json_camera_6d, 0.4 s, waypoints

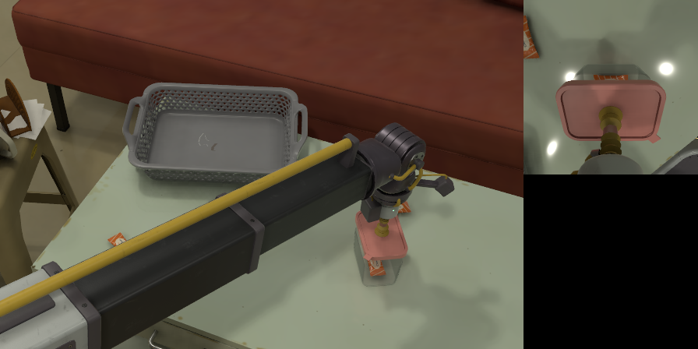R 205 98 1280, -1 70 71, 35 67 -65, 0. Camera 1504, 2 -70 -71
{"arm": {"position": [0.205, 0.098, 1.280], "rotation": [0.938, -0.238, 0.252, 0.346, 0.673, -0.654], "gripper": 0.000}}

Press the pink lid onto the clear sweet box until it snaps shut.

{"arm": {"position": [0.205, 0.118, 1.301], "rotation": [0.938, -0.237, 0.252, 0.346, 0.673, -0.654], "gripper": 0.000}}
